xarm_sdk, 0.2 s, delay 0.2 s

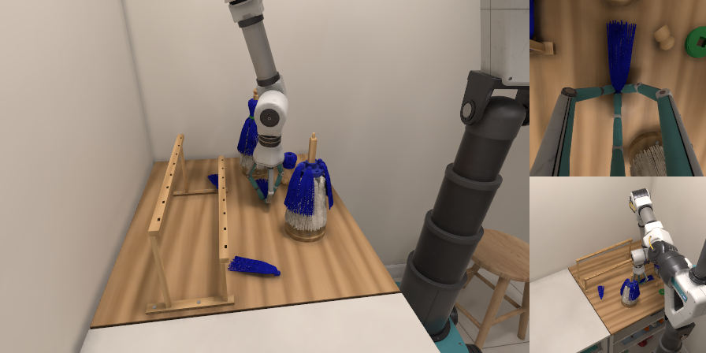R -76 -534 13, -17 -4 -98, 28 96 -9, 7, tips 0 -10 199, 9 6 199, -7 4 198. Base. Camera 686 -509 518, -87 -3 -49, -4 100 1
arm.set_servo_cartesian([-75.6, -533.6, 12.6, -174.9, -8.6, 162.8])
arm.set_gripper_position(35)
arm.move_thumb(0.0, -10.5, 198.5)
arm.move_index(9.3, 6.3, 198.8)
arm.move_middle(-7.3, 4.0, 198.4)
base.move(0.0, 0.0, 0.0)

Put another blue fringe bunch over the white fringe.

arm.set_servo_cartesian([-72.3, -532.7, 29.8, -174.9, -8.6, 162.8])
arm.set_gripper_position(0)
arm.move_thumb(0.0, -4.5, 196.5)
arm.move_index(1.4, -0.7, 195.8)
arm.move_middle(-0.3, 0.0, 195.4)
